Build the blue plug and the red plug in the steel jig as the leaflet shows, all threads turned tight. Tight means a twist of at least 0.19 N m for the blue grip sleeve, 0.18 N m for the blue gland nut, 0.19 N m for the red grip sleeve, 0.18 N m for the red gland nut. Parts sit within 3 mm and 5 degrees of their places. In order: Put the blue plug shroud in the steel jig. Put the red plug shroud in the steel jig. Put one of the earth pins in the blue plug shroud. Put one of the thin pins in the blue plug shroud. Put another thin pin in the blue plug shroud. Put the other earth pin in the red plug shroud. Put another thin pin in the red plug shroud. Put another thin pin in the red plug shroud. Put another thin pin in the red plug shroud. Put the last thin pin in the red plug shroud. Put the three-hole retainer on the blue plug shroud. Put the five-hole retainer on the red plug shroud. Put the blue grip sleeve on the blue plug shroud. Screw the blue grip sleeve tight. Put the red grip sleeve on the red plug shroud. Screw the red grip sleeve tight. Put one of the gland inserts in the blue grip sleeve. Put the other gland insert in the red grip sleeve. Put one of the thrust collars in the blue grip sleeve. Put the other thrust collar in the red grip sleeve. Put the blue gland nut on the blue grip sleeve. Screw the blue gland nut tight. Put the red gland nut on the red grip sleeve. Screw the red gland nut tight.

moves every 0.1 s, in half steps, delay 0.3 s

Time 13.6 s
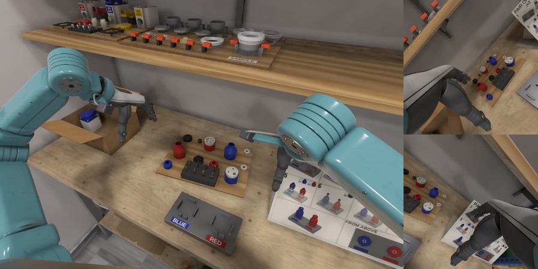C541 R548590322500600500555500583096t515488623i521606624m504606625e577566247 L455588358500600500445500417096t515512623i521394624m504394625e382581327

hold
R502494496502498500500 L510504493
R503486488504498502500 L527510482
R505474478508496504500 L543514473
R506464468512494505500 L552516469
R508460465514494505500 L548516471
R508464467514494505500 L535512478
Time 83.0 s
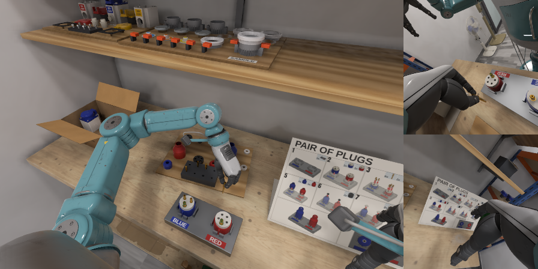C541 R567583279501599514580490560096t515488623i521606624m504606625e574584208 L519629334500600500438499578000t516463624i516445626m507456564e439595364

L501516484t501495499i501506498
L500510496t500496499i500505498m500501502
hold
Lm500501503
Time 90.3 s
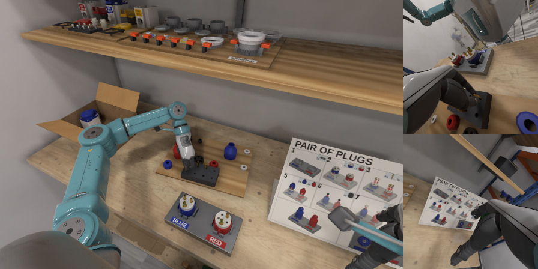C541 R567583279501599514580490560096t515488623i521606624m504606625e574584208 L484651376500600500455500589000t515465625i516444626m506457574e418606362

hold
Lt501488496i502510496m500500497
Lt501489497m500500497
Lm500500497
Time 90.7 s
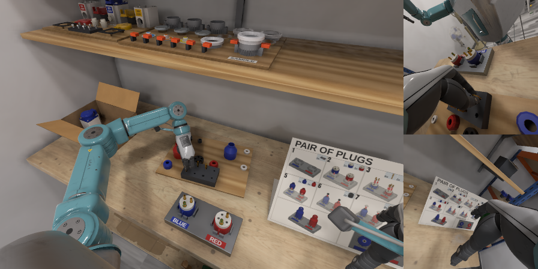C541 R567583279501599514580490560096t515488623i521606624m504606625e574584208 L484651376500600500455500589000t515464624i517446625m506457572e418606362

L502492499t501490497i501512496m501500497
L502476499t501494498i500509497m501500497
L500458500t501496499i500506498m500500497
L500444500m500499498
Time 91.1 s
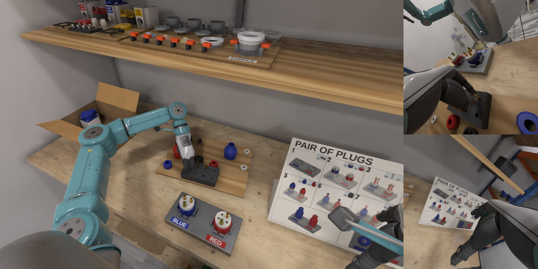C541 R567583279501599514580490560096t515488623i521606624m504606625e574584208 L484651376500600500455500589000t515463624i517445626m506457568e418606362

L510438484500502500500m500499500e508478503
L527442455500504500500
L542452432500504500500
L551466419500504500500
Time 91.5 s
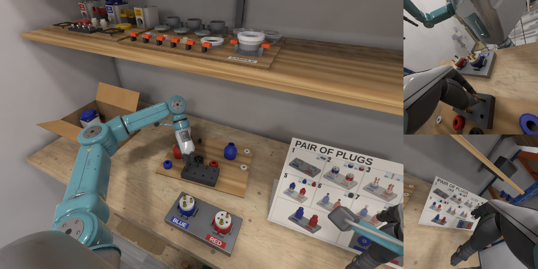C541 R567583279501599514580490560096t515488623i521606624m504606625e574584208 L485642375500600500455500589000t515464624i516445626m507456565e419604362

L553476413500506500500m500500501
L555482412500506500500t501493498i501507498
L555486412497506499500t501492498i501508498m500500499
L555486412497506499500t501491497i501509497m500500498e543484505
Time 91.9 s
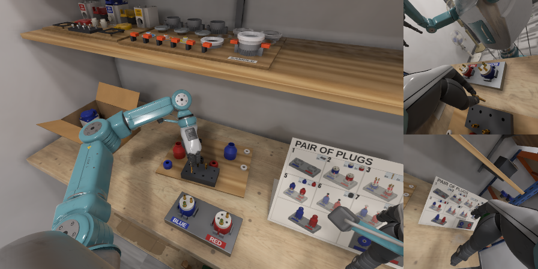C541 R567583279501599514580490560096t515488623i521606624m504606625e574584208 L494632361500600501458499591000t515464624i516445626m507455566e423601363

L555488412500506500500t501490497i502511496m500500497e547480504
L555490412500504500500t501489497i502512496e550482502
L549496420499504498500i502511496e554484500
L542500432
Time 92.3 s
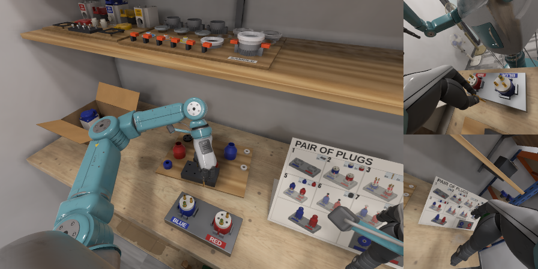C541 R567583279501599514580490560096t515488623i521606624m504606625e574584208 L505629342500600500462500593000t515463624i516445626m507455565e433598364

L531508451499502498500
L518514473
L507516487
hold
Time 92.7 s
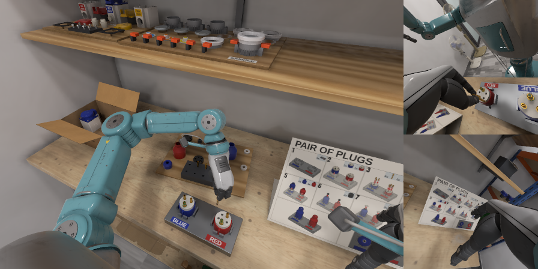C541 R567583279501599514580490560096t515488623i521606624m504606625e574584208 L514629326500600501465499593000t515463624i516445626m507455564e442595364

hold
hold
hold
hold
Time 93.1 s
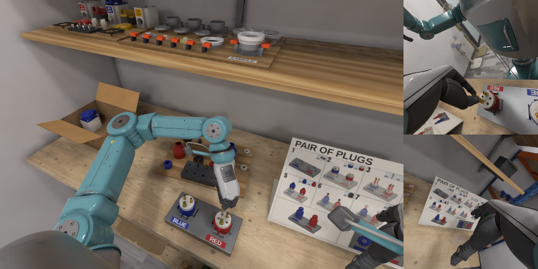C541 R567583279501599514580490560096t515488623i521606624m504606625e574584208 L516631323500600500465500594000t515463624i516445626m507455564e443596364

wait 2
L500506504497500499500
L500512509494500496500
L499514507
L499514503
L502512499
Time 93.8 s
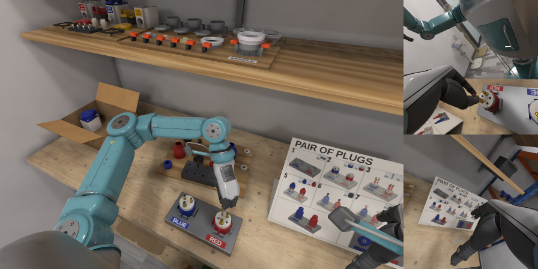C541 R567583279501599514580490560096t515488623i521606624m504606625e574584208 L516632324501600498465502594000t515463624i516445626m507455564e442597364

L502508499
L500504500
hold
hold
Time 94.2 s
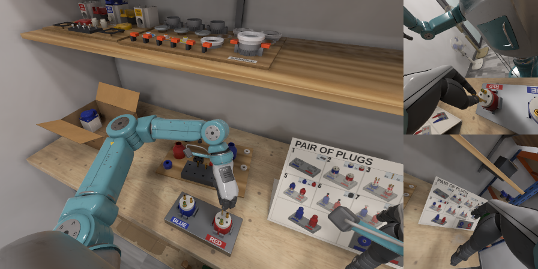C541 R567583279501599514580490560096t515488623i521606624m504606625e574584208 L516635324502600497465503594000t515463624i516445626m507455564e442598364

hold
L500508500
L500516500
L500526500
L500532500
L500534500
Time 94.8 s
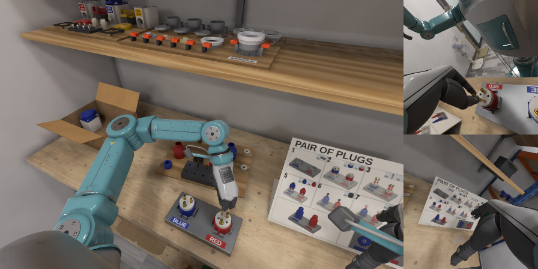C541 R567583279501599514580490560096t515488623i521606624m504606625e574584208 L516636324502600498465503594000t515463624i516445626m507455564e442599364

L500530500
L500520500e500502500
L500514500e502496499
hold
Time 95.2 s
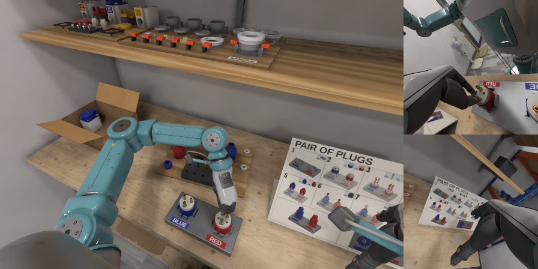C541 R567583279501599514580490560096t515488623i521606624m504606625e574584208 L516642324502600497465503594000t515463624i516445626m507455564e441602364

hold
hold
Lt502492497i501508497
L500502500t500497499i500503499
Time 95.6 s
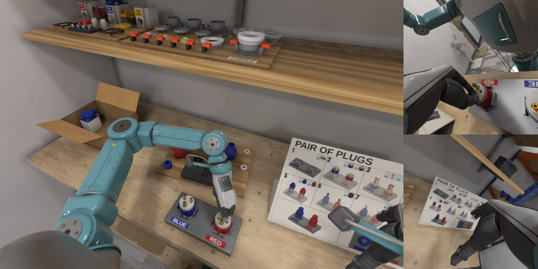C541 R567583279501599514580490560096t515488623i521606624m504606625e574584208 L516645324502600498465503594000t515463624i516445626m507455564e441601364

Lt500501500i500499500
Lt500501500i500499500
Lt500502500i500498500
L500496500t500502500i500498500
L500476500t500505500i499493500m500500502
L499458507t500502500i499497500m500502504
L492458538t500505500i499494500m500501507
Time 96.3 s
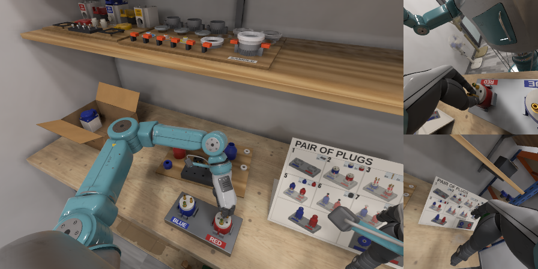C541 R567583279501599514580490560096t515488623i521606624m504606625e574584208 L516645324502600498465503594001t515466624i516443626m507455564e441601364

L483470573501498502500t500502500
L478486598501494502500t500502500m499500504
L476496608501494502500
L475506611503494501500m500500502e479500499
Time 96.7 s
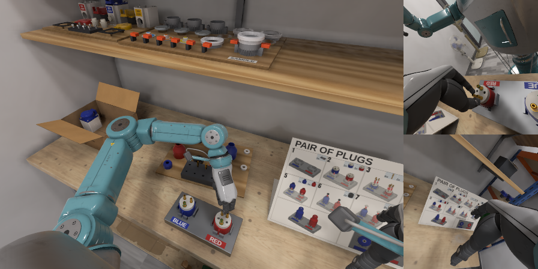C541 R567583279501599515580490560096t515488623i521606624m504606625e574584208 L515637330502600498465503594008t515470624i515437626m507457569e439600364

L475510611503494501500m500500502
L475514611504494503500m500500502
L475516606504494503500
L480522595503494501500m500499501
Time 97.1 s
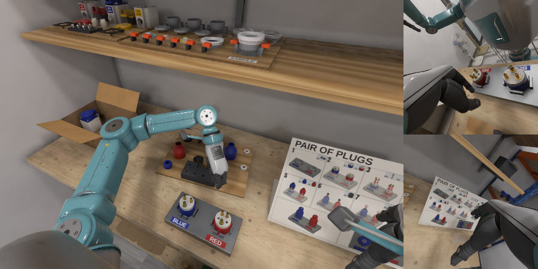C541 R567583279501599514580490560096t515488623i521606624m504606625e574584208 L510637352501600498461502592010t515471624i515435626m506457572e435601364

L483524578503496501500
L489526550
L496524527503498501500
L499514512
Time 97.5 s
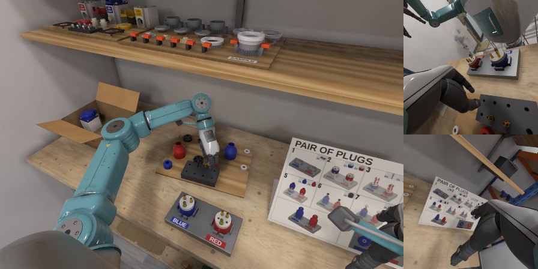C541 R567583279501599515580490560096t515488623i521606624m504606625e574584208 L506641373501600499457501590010t515471624i515435626m506457574e438603364

hold
hold
hold
hold
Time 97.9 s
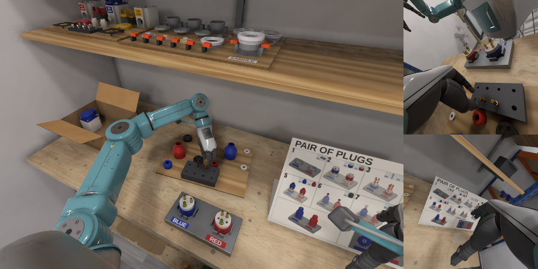C541 R567583279501599514580490560096t515488623i521606624m504606625e574584208 L505645379500600500456500590010t515471624i515435626m506456574e439604365

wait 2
L500508500
L500518500e497498499
L500524500
L500526500t500497500i500505500
L499524498t501495500i501507500
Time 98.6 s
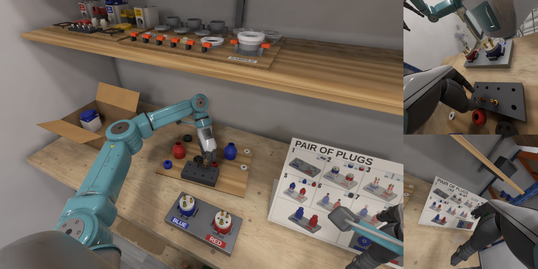C541 R567583279501599514580490560096t515488623i521606624m504606625e574584208 L505646379500600500456500590010t515471624i515435626m506456574e439604365

L500514500t500495500i501507499
L500506500t500495500i501508499
Lt500496500
Lt500495500i500505500
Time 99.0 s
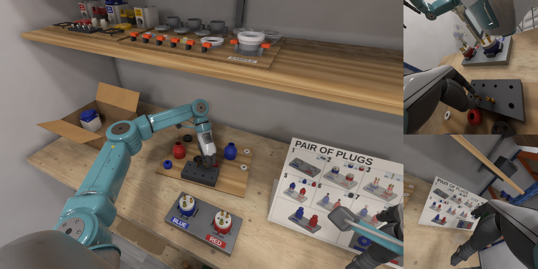C541 R567583279501599514580490560096t515488623i521606624m504606625e574584207 L505651379500600500456500590003t515467624i516441626m506456574e438605365

Lt500497499i500502499
Lt501493497i501506497m500500498
Lt501490496i502510495m500500497
Li502510496m500500497
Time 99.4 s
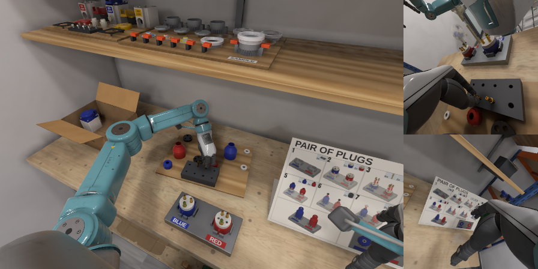C541 R567583279501599514580490560096t515488623i521606624m504606625e574584207 L505651379500600500456500590000t515465625i516445626m506456574e438605365

Lm500500497
Lm500500497
Lm500500497
hold
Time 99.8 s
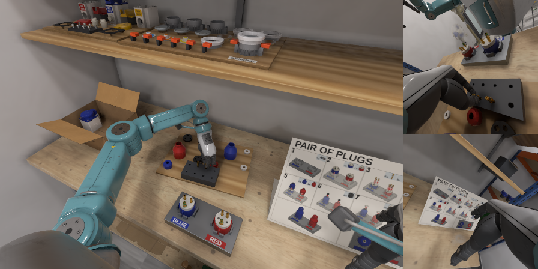C541 R567583279501599514580490560096t515488623i521606624m504606625e574584207 L505651379500600500456500590000t515464624i517445625m506456571e438605365

L500492500m500500497
L500478500
L500460500
L500444500m500500497
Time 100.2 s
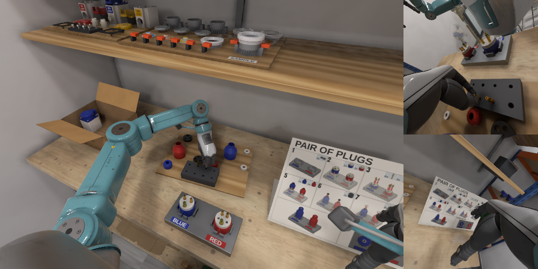C541 R567583279501599514580490560096t515488623i521606624m504606625e574584207 L505650379500600500456500590000t515464624i517445625m506456567e438605365

L506436481498496501500
L514438448498490501500
L522448418500484500500
L525462403500480500500e465484497
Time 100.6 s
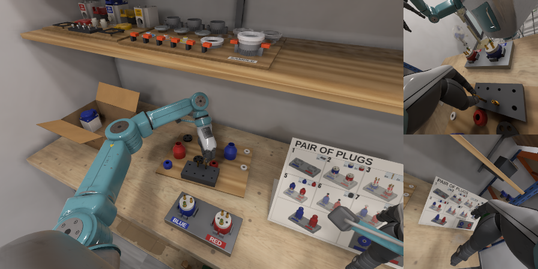C541 R567583279501599514580490560096t515488623i521606624m504606625e574584207 L505640378500600500455500589000t515464624i517445625m506456564e439602364

L529472396500478500500
L530478394498478501500
L530480394497478499500
L529482392499476498500
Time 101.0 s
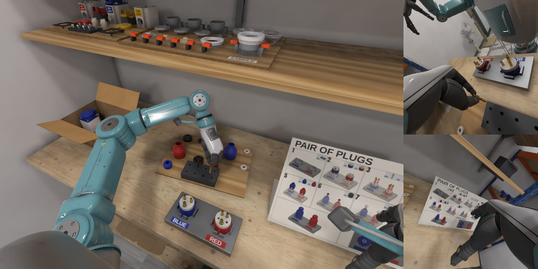C541 R567583279501599514580491560096t515488623i521606624m504606625e574584208 L510631358500600501443499582000t515464624i517445625m507456564e433599364

L530486394500478500500e511482499
L530488394497480499500e521476496
L527494402497482499500
L521506418499484498500
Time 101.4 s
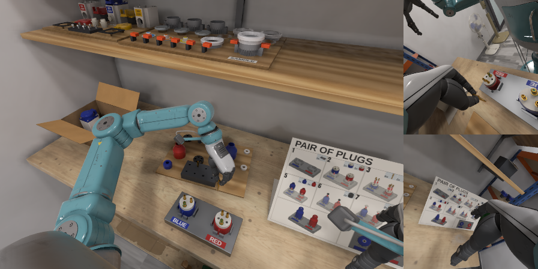C541 R567583279501599514580490560096t515488623i521606624m504606625e574584208 L516627336499600501431499572000t515464624i517445625m507456564e433596364

L515516445500490500500
L508524476
L502522495
L500514500497500499500
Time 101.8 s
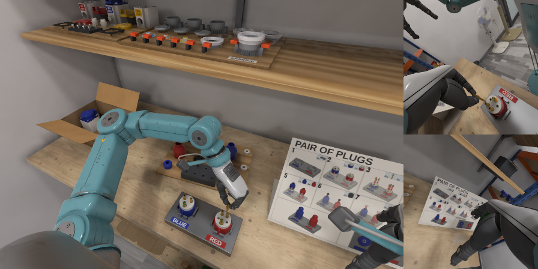C541 R567583279501599514580490560096t515488623i521606624m504606625e574584208 L520628319500600501423499564000t515463624i517445625m507456564e439592363

hold
hold
hold
hold
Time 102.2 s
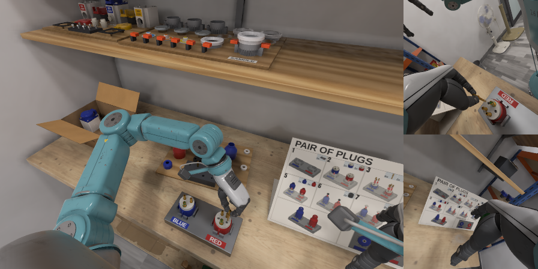C541 R567583279501599514580490560096t515488623i521606624m504606625e574584208 L520631318500600500423500564000t515464624i517445625m507456564e439594363

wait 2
L496504502503500496500t502491497m500499499
L495510503504500494500
L494514501
L498516501502500499500
L500512500
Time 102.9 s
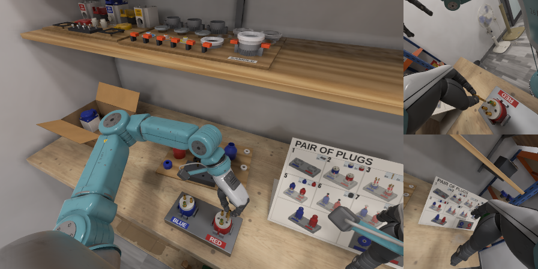C541 R567583279501599514580490560096t515488623i521606624m504606625e574584208 L520632318502600501423501564000t516463624i517445625m507455563e437594363

L500508500
hold
hold
hold
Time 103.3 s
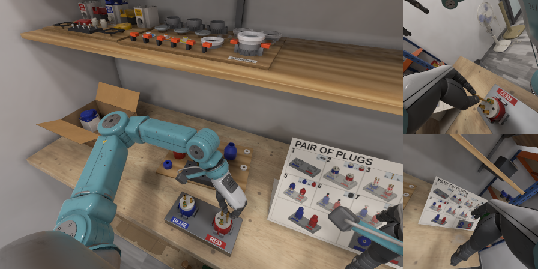C541 R567583279501599514580490560096t515488623i521606624m504606625e574584208 L520634318502600502423501564000t516463624i517445625m507455563e437595364

L500508500
L500516500
L500526500
L500532500
L500534500e498506501
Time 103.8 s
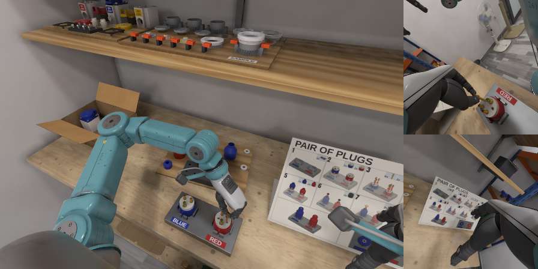C541 R567583279501599514580490560096t515488623i521606624m504606625e574584208 L520636318503600502423501564000t516463624i517445625m507455563e436596364

L500530500e500504500
L500520500e500504500
L500514500
hold
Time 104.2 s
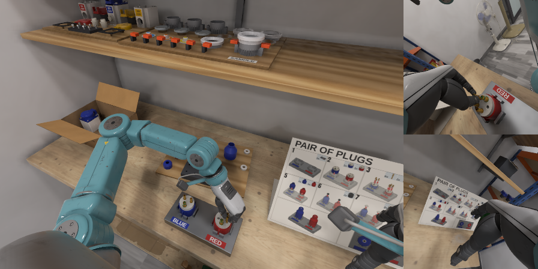C541 R567583279501599514580490560096t515488623i521606624m504606625e574584208 L520643318502600502423501564000t516463624i517445625m507455563e436598364

hold
hold
Lt500495499i500505499
Lt499500500i500501500
